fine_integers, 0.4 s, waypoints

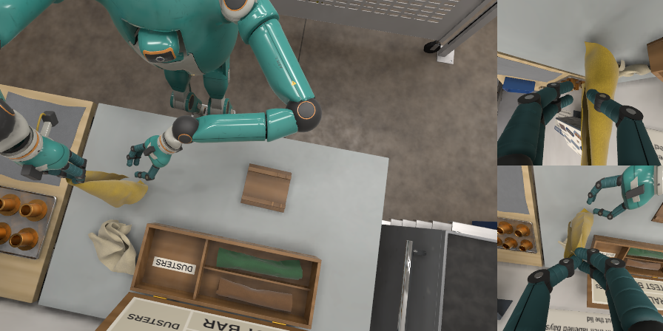R 555 -29 1208, 20 0 -98, -21 98 -4, 0, tips 0 -5 144, 12 0 146, -12 3 146. L 498 6 989, 48 -67 -57, 81 59 0, 19, tips 0 18 145, 12 -18 146, -12 -18 147. Base. Camera 558 356 1804, -16 -3 -99, -20 98 0
55514,-2877,120822,-3122,29266,-283,0,0,-549,14424,1151,42,14618,-1152,331,14594,49771,582,98878,10140,19897,-5334,1910,0,1827,14532,1151,-1797,14638,-1151,-1788,14689,0,0,0

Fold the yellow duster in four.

55507,-2907,120875,-3139,29255,-277,0,0,1750,13015,1151,-1849,13442,-1151,-1521,13531,51028,-1066,98673,9803,20038,-5136,1991,0,1874,14528,1151,-1854,14624,-1151,-1795,14712,4,7,0
